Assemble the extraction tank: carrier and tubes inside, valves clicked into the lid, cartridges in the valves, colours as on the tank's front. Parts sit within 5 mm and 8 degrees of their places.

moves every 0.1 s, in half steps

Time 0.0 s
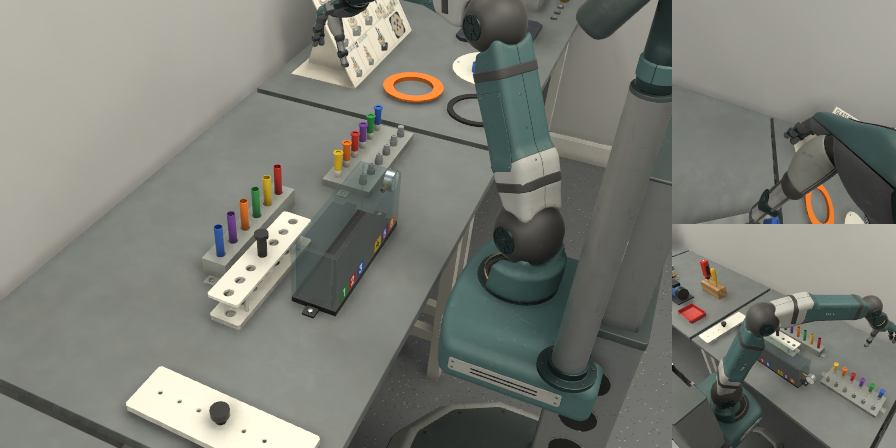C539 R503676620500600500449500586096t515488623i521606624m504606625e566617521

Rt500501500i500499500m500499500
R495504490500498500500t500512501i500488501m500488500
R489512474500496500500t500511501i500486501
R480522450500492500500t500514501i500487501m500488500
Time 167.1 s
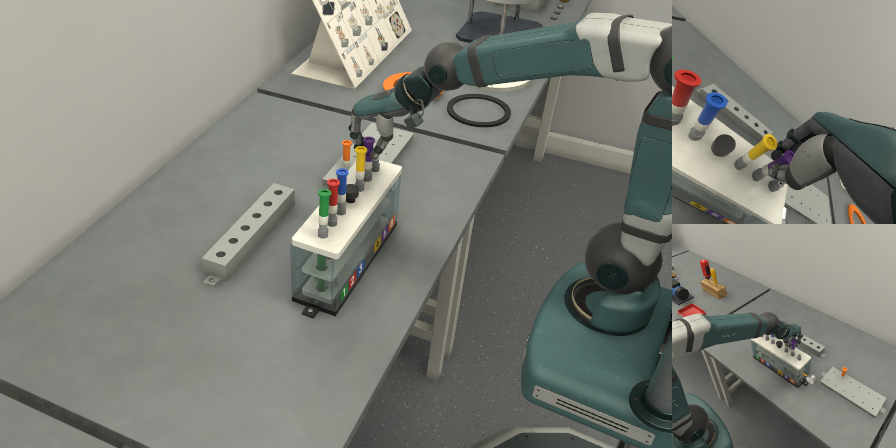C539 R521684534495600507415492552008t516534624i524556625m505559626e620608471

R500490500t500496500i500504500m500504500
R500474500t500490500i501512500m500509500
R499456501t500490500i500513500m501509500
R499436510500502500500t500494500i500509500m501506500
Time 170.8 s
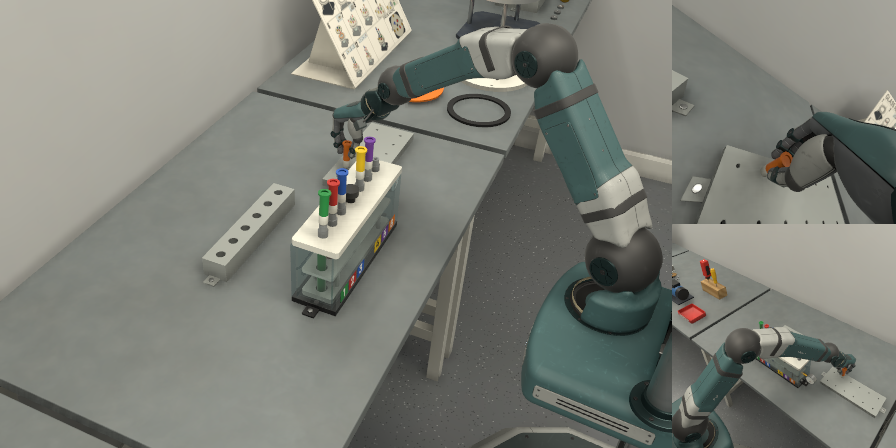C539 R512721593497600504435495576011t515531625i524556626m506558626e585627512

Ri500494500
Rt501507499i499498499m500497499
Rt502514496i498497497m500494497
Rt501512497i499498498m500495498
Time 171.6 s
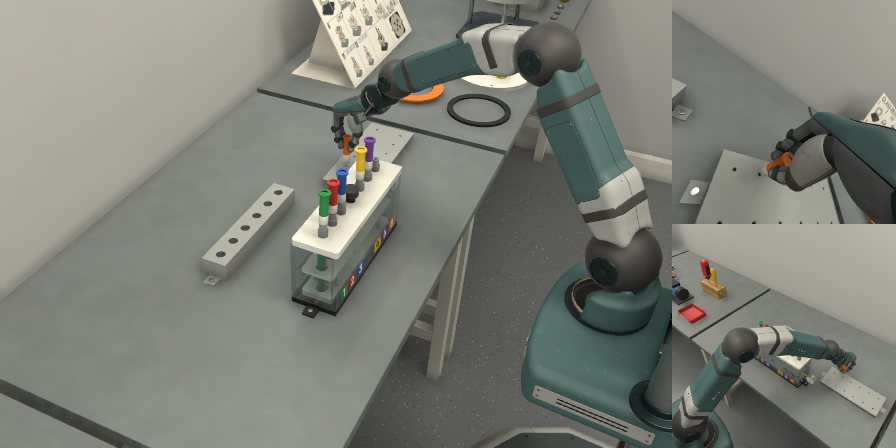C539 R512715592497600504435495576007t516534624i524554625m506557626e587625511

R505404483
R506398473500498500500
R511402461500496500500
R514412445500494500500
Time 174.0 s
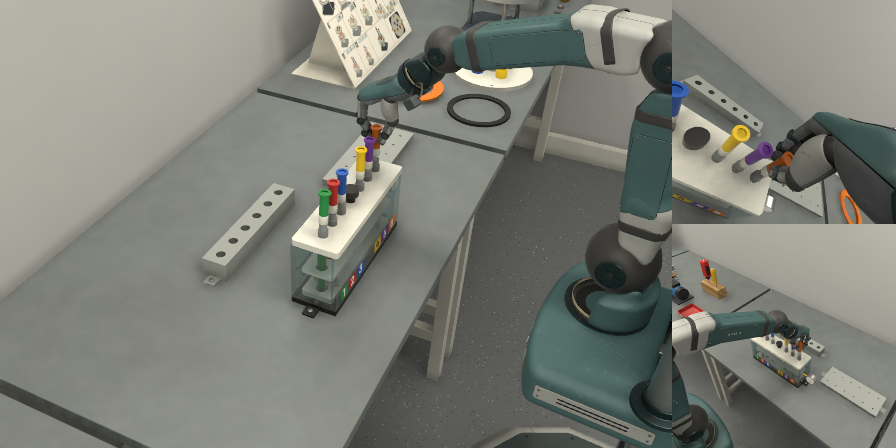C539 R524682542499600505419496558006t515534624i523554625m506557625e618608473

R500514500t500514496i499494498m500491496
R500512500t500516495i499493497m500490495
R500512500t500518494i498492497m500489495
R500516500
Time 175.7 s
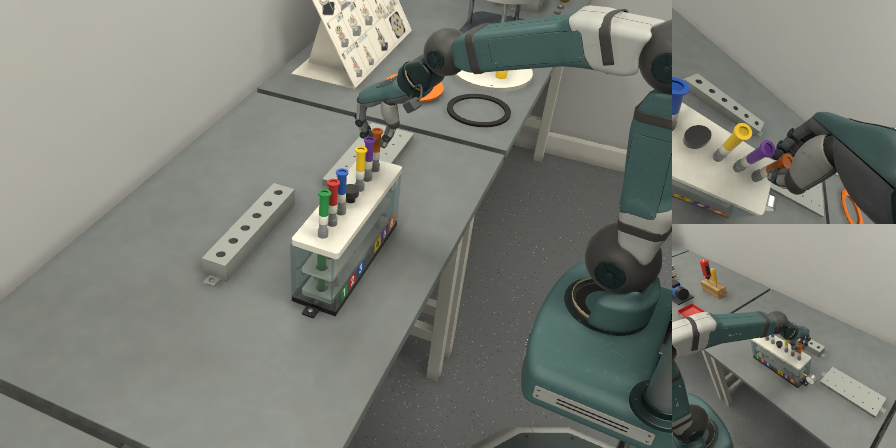C539 R524682542499600505419496558017t515529624i524558625m506562625e618608473

R502442507t500485500i500521500m500518500
R501432517500502500500m500510500
R501444544500508500500i500503500
R501462568500512500500
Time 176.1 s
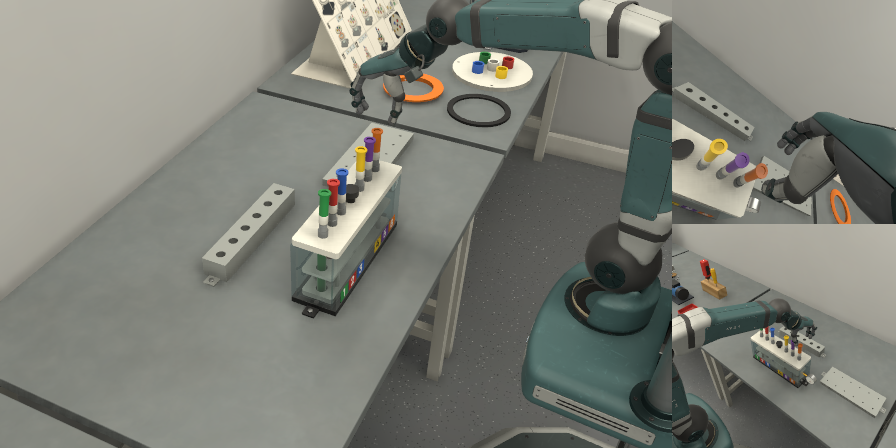C539 R524669546499600505420496560050t515514624i524579625m506580625e618608473

R501478576500514500500
R502486566500512500500
R504494541
hold
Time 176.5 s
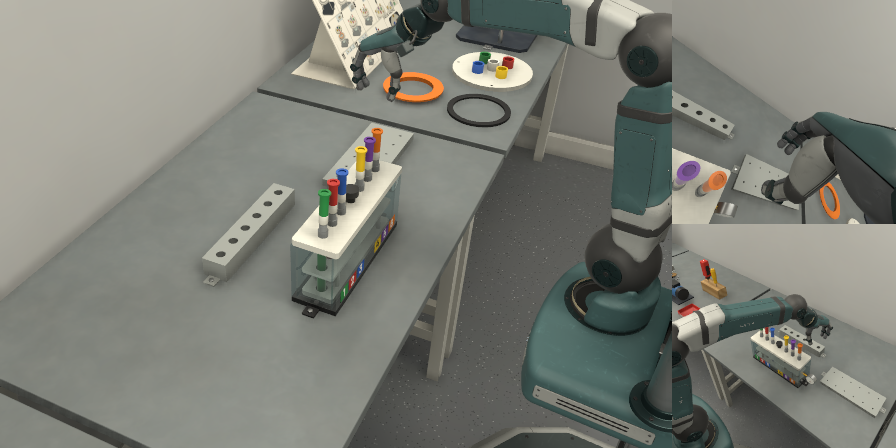C539 R524666558500600504425497566051t515514624i524579625m506580625e612608479

hold
R501500501
hold
hold
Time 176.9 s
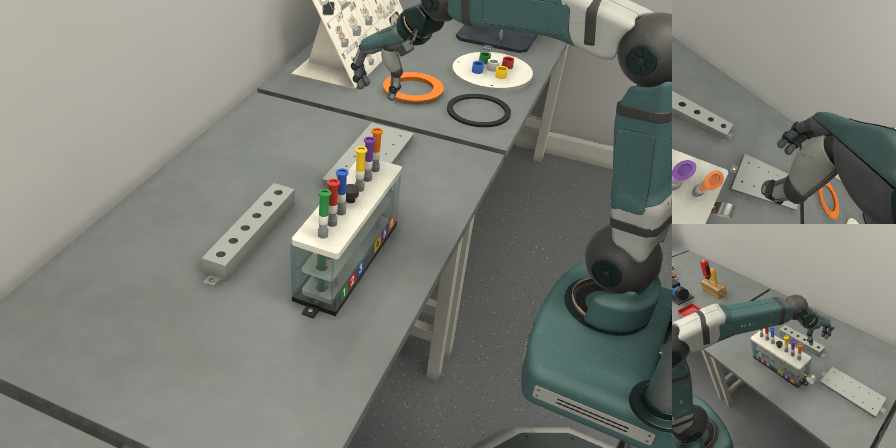C539 R525666560500600505425496566051t515514624i524579625m506580625e612608479

hold
hold
hold
hold
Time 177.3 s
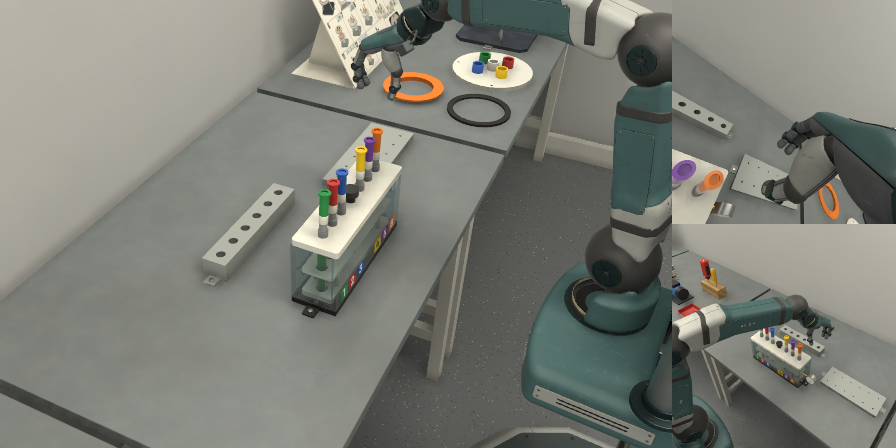C539 R525666560500600505425496566051t515514624i524579625m506580625e612608479

hold
hold
hold
hold
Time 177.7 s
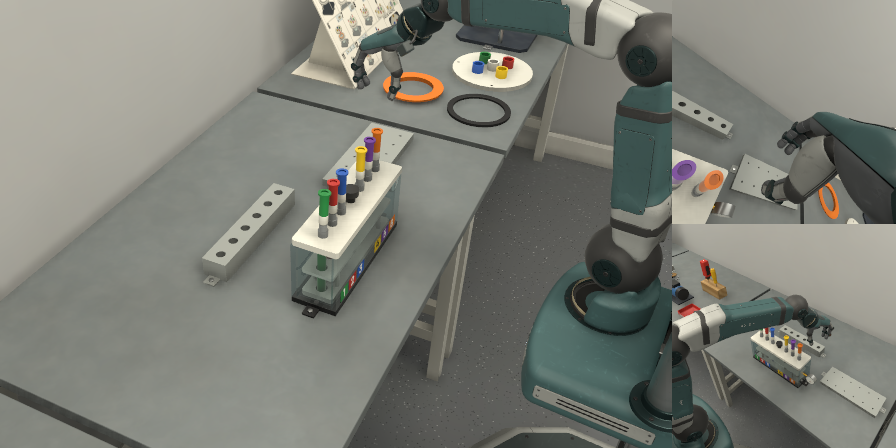C539 R525666560500600505425496566051t515514624i524579625m506580625e612608479

done
